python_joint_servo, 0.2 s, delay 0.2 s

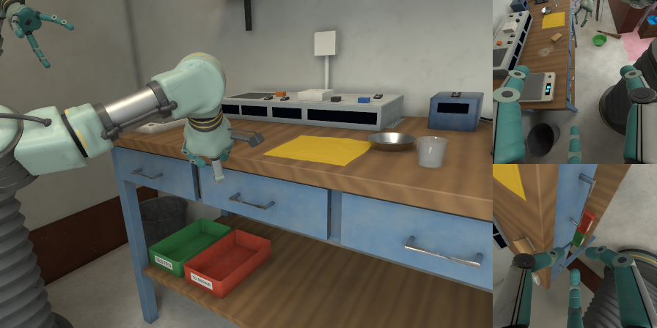R joints 5 57 23 77 -127 105 -46, 442 -564 157, 49 42 -77, -87 23 -43, 38, tips 0 -27 147, 23 13 147, -23 13 147. L joints 69 35 -29 116 -115 111 -112, 441 74 441, 10 -75 -65, -91 -33 25, 142, tips 0 82 147, 71 -41 147, -71 -41 147. Torso joints 298. Camera -47 -1042 380, 74 59 -32, 61 -79 -6
right.servo_j([0.082, 0.996, 0.403, 1.352, -2.224, 1.827, -0.798])
right.gripper.move(0.038)
right.move_thumb(0.000, -0.027, 0.147)
right.move_index(0.023, 0.013, 0.147)
right.move_middle(-0.023, 0.013, 0.147)
left.servo_j([1.201, 0.613, -0.514, 2.031, -2.001, 1.931, -1.963])
left.gripper.move(0.142)
left.move_thumb(0.000, 0.082, 0.147)
left.move_index(0.071, -0.041, 0.147)
left.move_middle(-0.071, -0.041, 0.147)
torso.move(0.298)

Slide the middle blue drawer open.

right.servo_j([0.067, 0.918, 0.453, 1.433, -2.380, 1.762, -0.415])
right.move_thumb(0.000, -0.027, 0.146)
right.move_index(0.024, 0.014, 0.146)
right.move_middle(-0.024, 0.014, 0.146)
